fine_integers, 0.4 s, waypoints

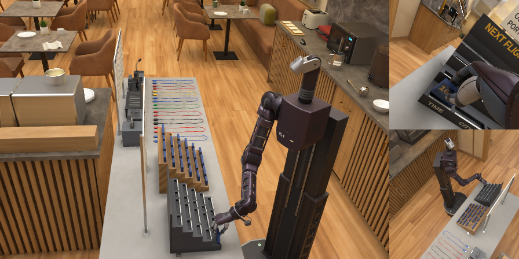R 506 18 71, 27 -2 -96, 85 -46 25, 8, tips 12 26 104, 20 47 105, 5 46 105, -9 36 47, -18 35 42. Base. Camera 1283 876 1379, -49 -68 -54, -82 56 4
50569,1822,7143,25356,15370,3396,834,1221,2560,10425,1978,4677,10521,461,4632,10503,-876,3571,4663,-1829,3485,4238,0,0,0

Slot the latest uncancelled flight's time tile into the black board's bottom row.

50609,2014,5722,24954,15332,2087,0,1251,3274,10239,1929,4362,10402,454,4312,10362,-895,3592,4634,-1795,3483,4236,4,5,0
